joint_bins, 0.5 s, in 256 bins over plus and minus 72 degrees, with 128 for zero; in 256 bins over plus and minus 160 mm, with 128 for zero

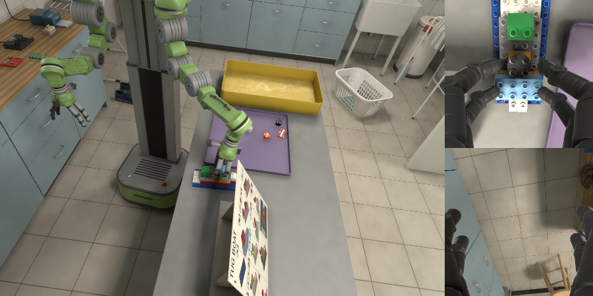R joints -5 -38 95 59 109 160 24, 426 -168 107, 0 0 -100, 0 100 0, 126, tips 18 -74 147, 18 74 147, -18 74 147, -18 -74 147. L joints 45 29 55 17 60 -135 18, 486 546 89, 4 -18 -98, -98 -18 -1, 41, tips 18 28 147, 18 -28 147, -18 -32 147, -18 32 147. Torso joints 739. Base. Camera 1300 673 1044, -69 -11 -71, -24 97 8

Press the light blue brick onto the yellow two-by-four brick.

128 129 128 127 128 128 128 255 128 128 128 128 128 128 128 128 128 128 128 128 128 127 124 131 125 133 124 83 128 128 128 128 128 128 128 131 127 128 125 127 127 128 128 128
